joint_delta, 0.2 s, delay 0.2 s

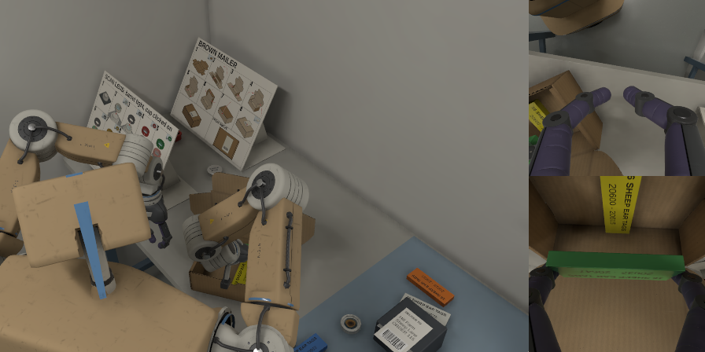R joints 122 -6 -121 122 -72 -29 126, 442 -91 909, 71 2 -71, -3 100 0, 114, tips 0 -67 147, 0 64 147. L joints 124 9 -113 99 -68 28 70, 384 118 931, 0 0 -100, 33 94 0, 12, tips 0 15 146, 0 -14 147. Torso joints 429. Base. Camera -470 -447 1983, 72 24 -65, 31 -95 0

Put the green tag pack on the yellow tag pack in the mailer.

R473491482485504476499486t500519503i500470502 L500500500500500500500501t500501500i500500500 B500500500
